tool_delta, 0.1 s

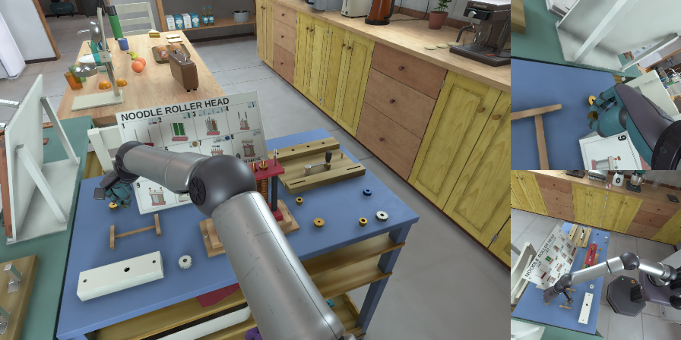R -403 603 638, 1 99 13, -90 -5 43, 14, tips 15 33 124, 21 61 126, 4 62 125, -13 56 122, -28 58 110. Base. Camera 645, -2 61 79, 100 3 0

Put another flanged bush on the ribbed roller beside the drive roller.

R491495439500500500486t502514495i499491497m500496499r500500500l500501500 B500500500
